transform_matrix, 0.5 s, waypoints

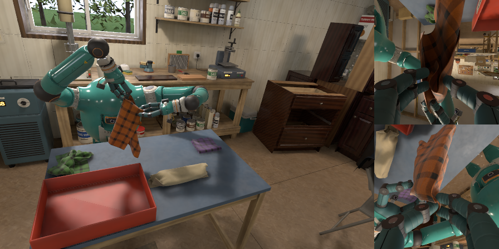R 451 17 354, -24 40 -88, -81 -59 -5, 0, tips 0 -6 142, 12 7 145, -12 6 144. L 477 84 282, -28 -92 -26, 96 -29 0, 20, tips 0 18 144, 12 -19 146, -12 -18 146. Base. Camera 1330 -113 689, -79 40 -46, 40 91 11
right matrix: 0.542 -0.807 -0.235 0.451 -0.701 -0.588 0.403 0.017 -0.463 -0.053 -0.884 0.354; gripper: 0.000; thumb: 0.000 -0.006 0.142; index: 0.012 0.007 0.145; middle: -0.012 0.006 0.144
left matrix: 0.079 0.956 -0.281 0.477 0.250 -0.292 -0.923 0.084 -0.965 0.003 -0.262 0.282; gripper: 0.020; thumb: 0.000 0.018 0.144; index: 0.012 -0.019 0.146; middle: -0.012 -0.018 0.146
base: 0.000 0.000 0.000

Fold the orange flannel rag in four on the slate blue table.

right thumb: 0.000 0.009 0.134; index: 0.012 -0.006 0.139; middle: -0.012 -0.006 0.138
left gripper: 0.000; thumb: 0.000 0.000 0.138; index: 0.012 -0.003 0.142; middle: -0.012 -0.003 0.141
